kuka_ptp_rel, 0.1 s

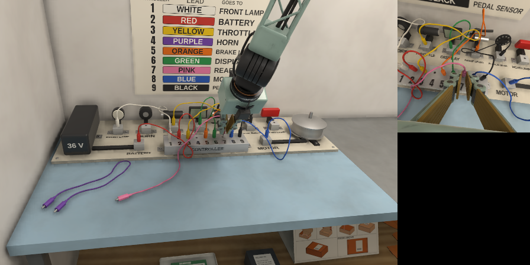R joints -45 51 111 -108 25 149, 732 511 948, 57 1 -82, 1 -100 0, 11. Torso joints 252. Base. Camera -120 771 1414, 86 -17 -49, -16 -99 6

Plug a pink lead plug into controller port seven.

PTP_REL {A1 0.04, A2 0.24, A3 0.04, A4 -0.60, A5 0.07, A6 0.63}
GRIP(0.0)
